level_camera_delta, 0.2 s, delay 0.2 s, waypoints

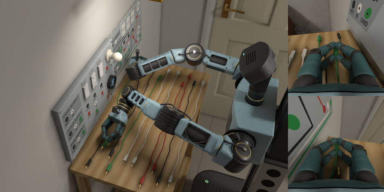R -21 1120 1372, 12 41 90, 99 1 -13, 0, tips 19 -4 132, 19 7 132, -19 10 132, -19 -7 132. L -155 1118 843, -46 41 -79, -86 0 51, 0, tips 19 5 132, 19 -6 132, -19 -9 131, -19 9 131. Base. Camera 1169, 0 71 70, 100 0 0

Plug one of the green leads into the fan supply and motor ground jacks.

R499497500500500500501t500506497i500490496m500489496r500510496 L500497501501500499500t500493497i500511495m500507497r500493497 B500500500
